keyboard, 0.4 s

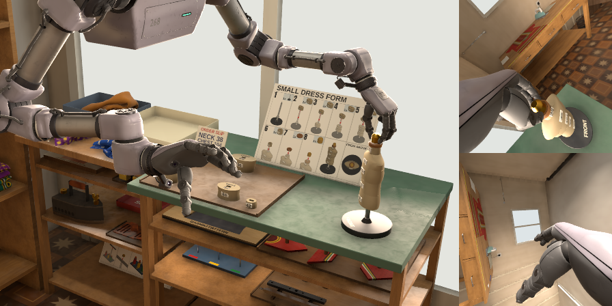R -27 495 1029, 42 32 -85, 75 -65 12, 96, tips 15 -12 123, 26 105 124, 5 106 125, -16 106 122, -40 102 103. L 428 608 1629, 1 100 1, -69 0 73, 18, tips 14 -30 124, 22 -66 126, 5 -62 125, -12 -42 56, -28 -40 51. Base. Camera 896, 1 38 93, 100 -2 0

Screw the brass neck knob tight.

L> d1 e48 x15 thumb 2 0 -1 ring 0 -1 0
